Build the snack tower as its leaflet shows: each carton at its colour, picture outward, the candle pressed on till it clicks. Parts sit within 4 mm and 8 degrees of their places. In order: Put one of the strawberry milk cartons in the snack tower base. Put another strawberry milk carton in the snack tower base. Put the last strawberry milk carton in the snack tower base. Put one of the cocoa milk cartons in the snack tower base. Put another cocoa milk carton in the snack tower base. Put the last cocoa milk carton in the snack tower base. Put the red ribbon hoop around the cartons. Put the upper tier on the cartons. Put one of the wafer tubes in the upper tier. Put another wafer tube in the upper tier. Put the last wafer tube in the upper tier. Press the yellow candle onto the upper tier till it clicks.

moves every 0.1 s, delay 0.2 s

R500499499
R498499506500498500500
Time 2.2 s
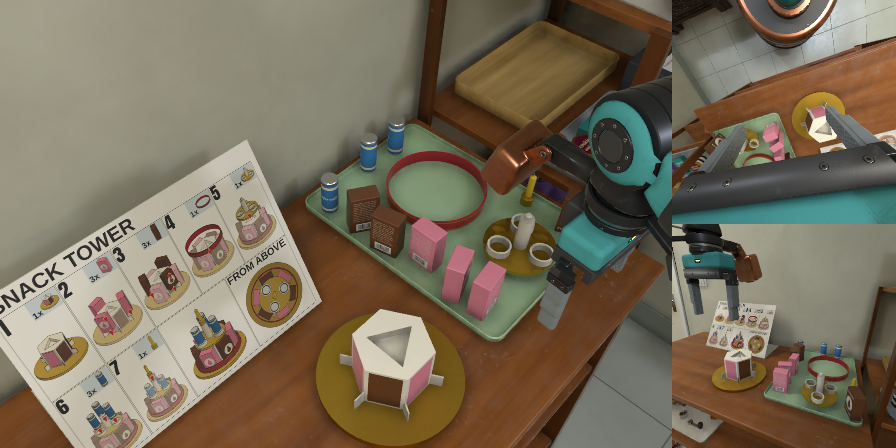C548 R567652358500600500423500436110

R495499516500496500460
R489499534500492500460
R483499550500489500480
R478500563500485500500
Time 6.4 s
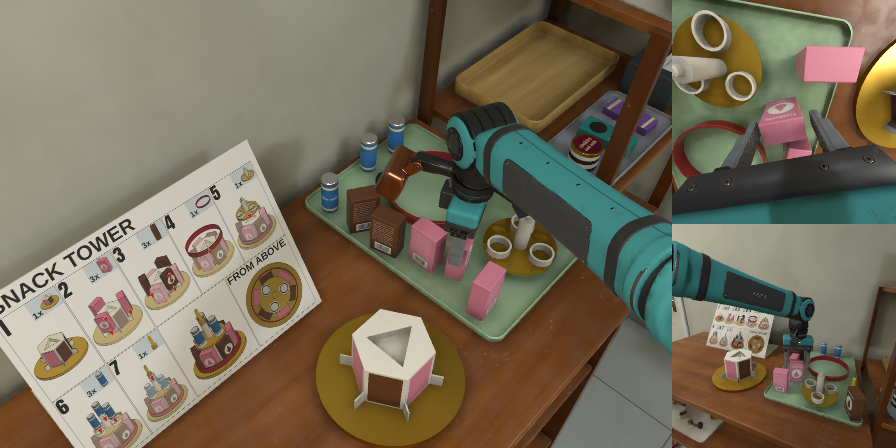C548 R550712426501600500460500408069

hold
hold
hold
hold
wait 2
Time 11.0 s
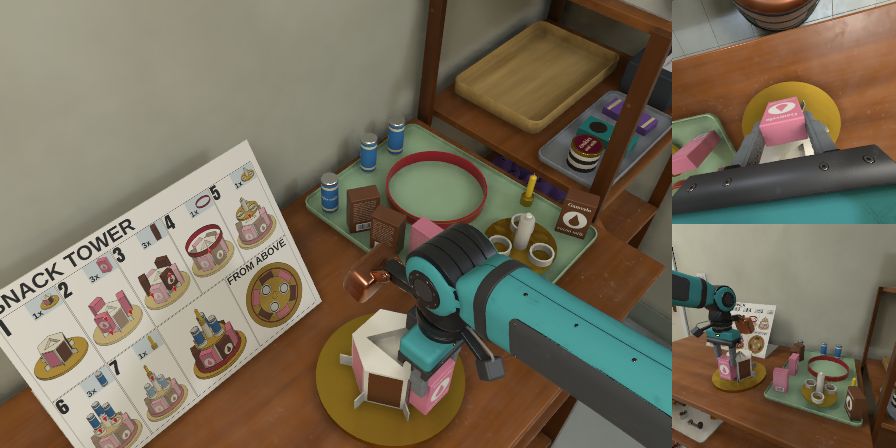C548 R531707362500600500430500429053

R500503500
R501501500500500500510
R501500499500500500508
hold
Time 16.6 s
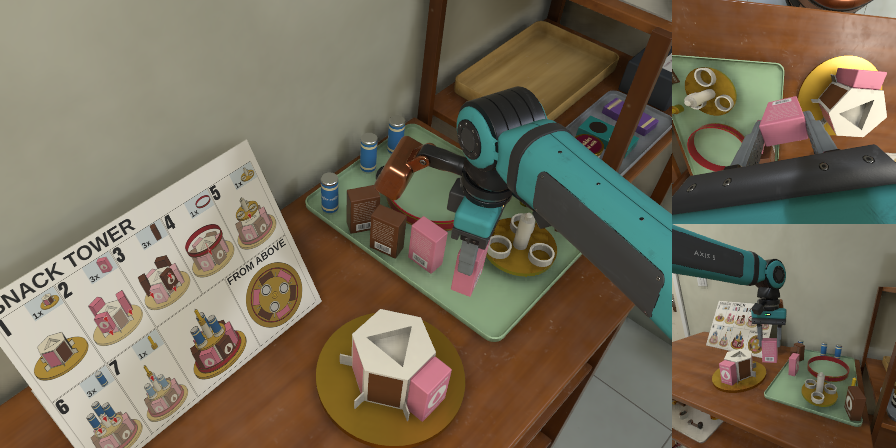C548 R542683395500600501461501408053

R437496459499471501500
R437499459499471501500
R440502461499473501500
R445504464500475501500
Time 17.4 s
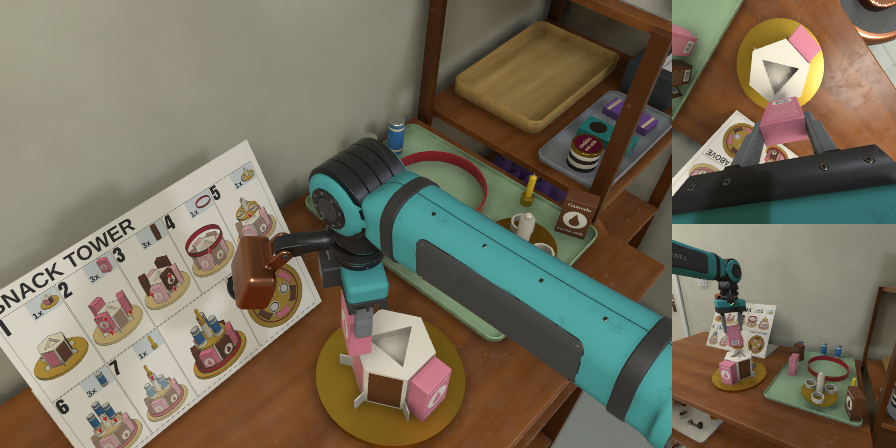C548 R503683370500600501523501403053

hold
hold
hold
hold
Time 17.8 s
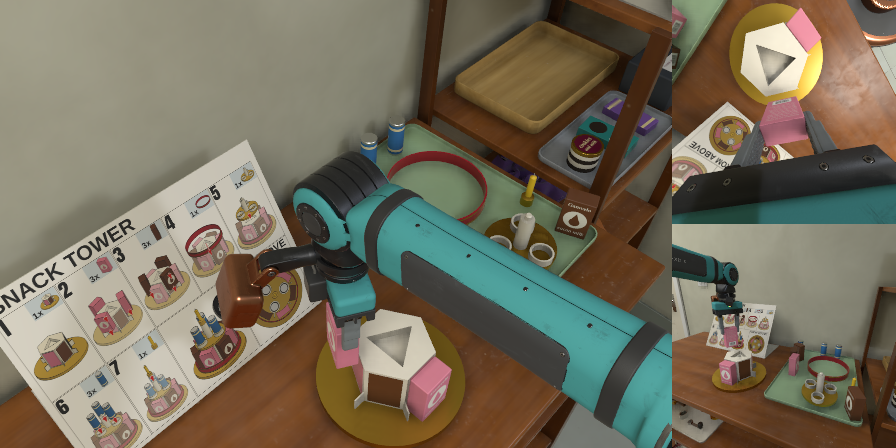C548 R501684369500600500526500403053

R502508500
R502520500
R502534500
R502541500
R503542499
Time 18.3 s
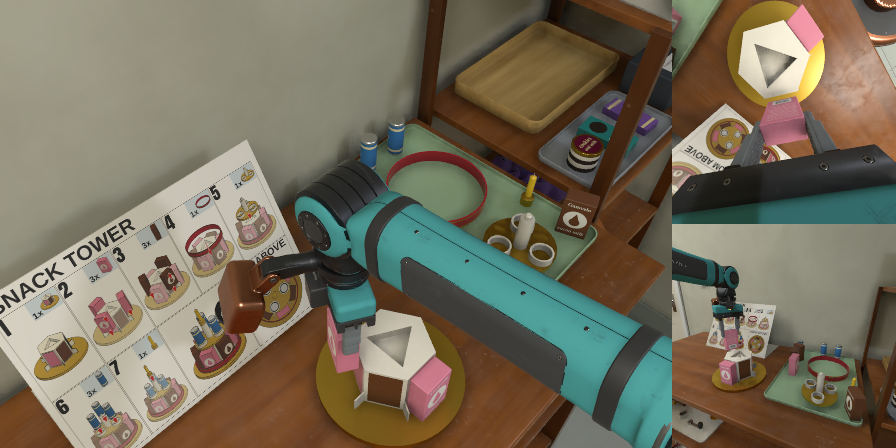C548 R501693369500600500526500403053

R503538500
R504530500
R503523500
R503515499
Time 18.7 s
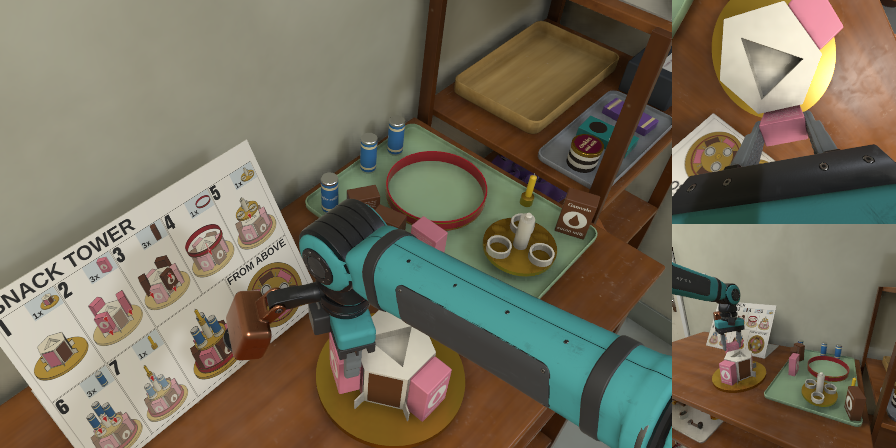C548 R502707370500600500526500403053

R501508500
R501504500
R501502500500499500510
R501500499500499500508
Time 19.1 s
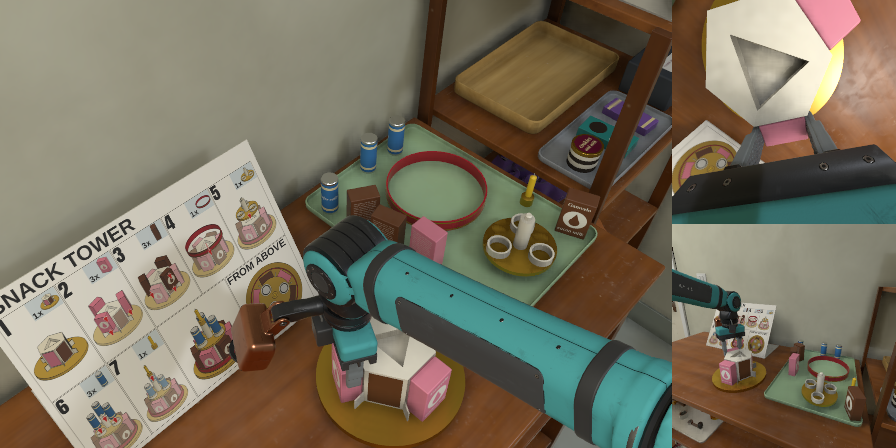C548 R502710370500600500526500403053

hold
hold
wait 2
R501489500
R501477501
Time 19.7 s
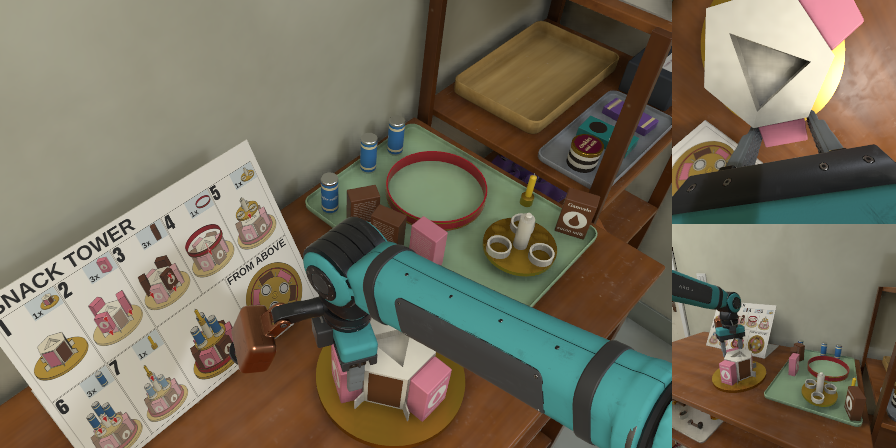C548 R502710369500600500527500404061

R504462505500499500500
R509455513500497500500
R519459530500493500500
R528470546500489500500
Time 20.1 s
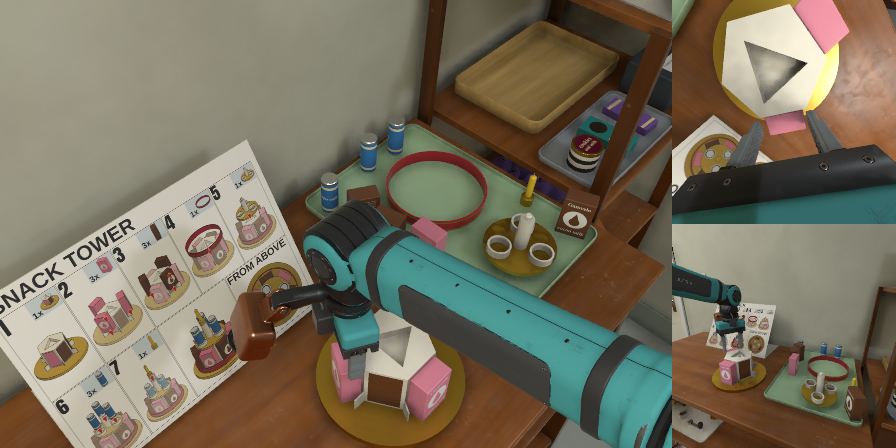C548 R503700371500600500528500404061

R534483558500486500500
R537492563500485500500
R538496563501485499500
R538498563501485499500
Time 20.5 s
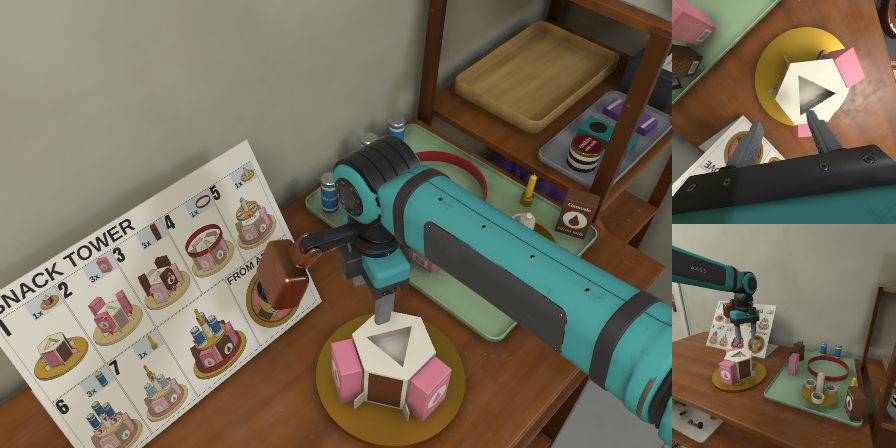C548 R516691393499600499545500411061

R538500563501485499500
R537503563500485500500
R535507558500486500500
R531511551501487500500
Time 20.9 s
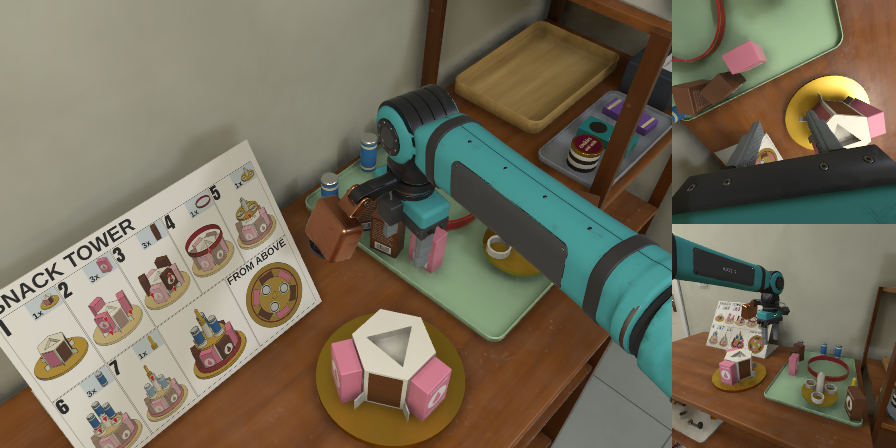C548 R527692413499600500559500419061

R523514538501490499500
R515515524501494499500
R507512512501497499500
R503508504
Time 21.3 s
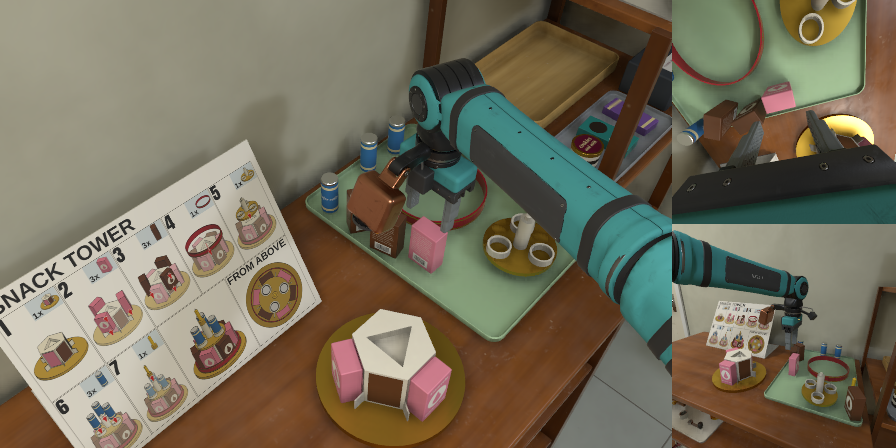C548 R537697429500600500569500428061

hold
hold
hold
hold
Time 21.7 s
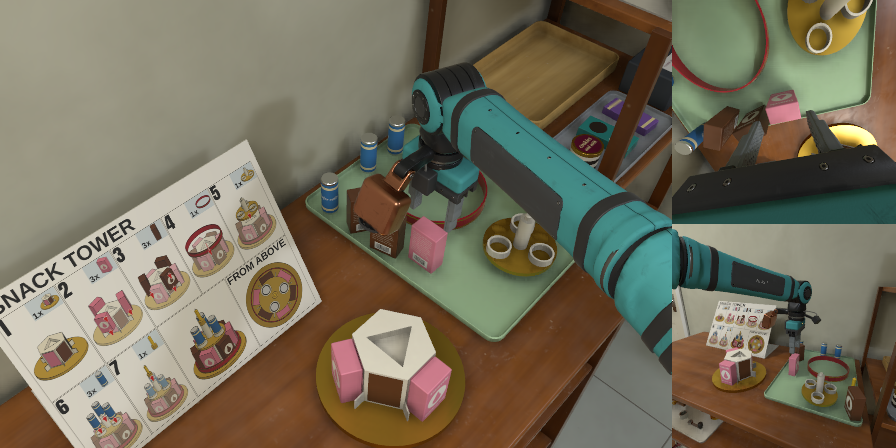C548 R537699430500600500570500428061

hold
R499499498
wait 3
R499510499
R499521499
R500530499
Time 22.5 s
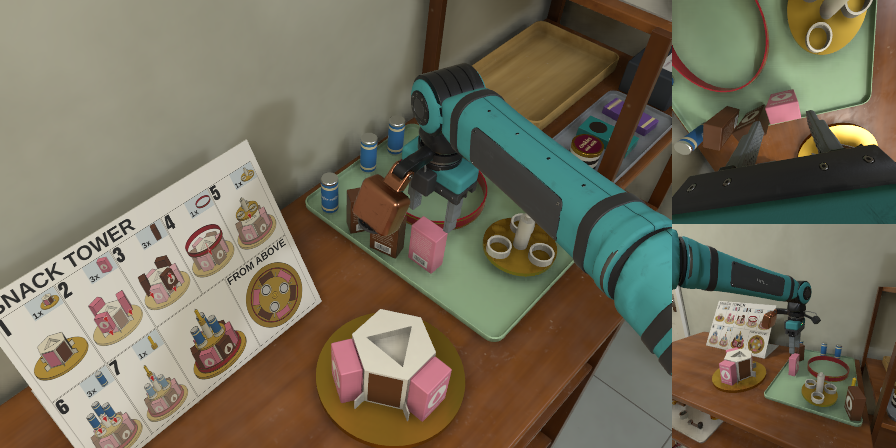C548 R537700430500600500570500428061

R500529498
R500521498
R500513498
R500505499
